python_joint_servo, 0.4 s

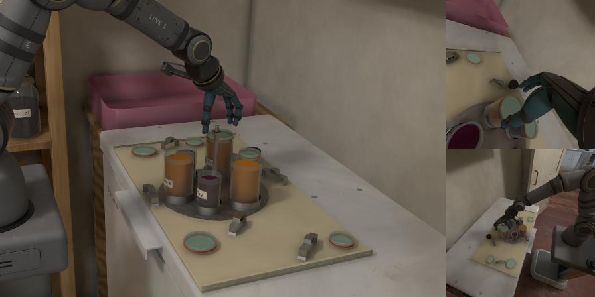R joints 11 21 27 104 -4 21 -10, 539 137 131, 0 0 -100, 91 41 0, 72, tips 12 -4 104, 18 81 105, 3 82 105. Torso joints 553. Base. Camera 71 -927 562, 38 84 -39, 92 -39 5
arm.servo_j([0.197, 0.368, 0.471, 1.816, -0.077, 0.363, -0.167])
arm.gripper.move(0.072)
arm.move_thumb(0.012, -0.004, 0.104)
arm.move_index(0.018, 0.081, 0.105)
arm.move_middle(0.003, 0.082, 0.105)
torso.move(0.553)
base.move(0.000, 0.000, 0.000)

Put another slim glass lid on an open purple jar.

arm.servo_j([-0.155, 0.469, 0.332, 1.631, -0.344, 0.436, 0.254])
arm.gripper.move(0.073)
